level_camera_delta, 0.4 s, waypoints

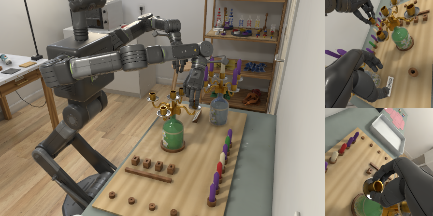R 130 546 1049, -6 100 2, -34 0 -94, 20, tips 15 25 125, 25 60 126, 5 61 125, -10 43 55, -22 42 51. L 66 515 1370, 0 100 0, -32 0 95, 45, tips 15 -16 124, 24 -76 125, 6 -77 125, -10 -40 66, -22 -39 59. Base. Camera 1571, -1 48 88, 100 2 0

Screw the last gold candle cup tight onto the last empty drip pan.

R500500500502455500506t500497500i500503500m500504500r500500500l501499501 L500500500500500500499t500500500i500500500m500500500r500500499l501500500 B500501500
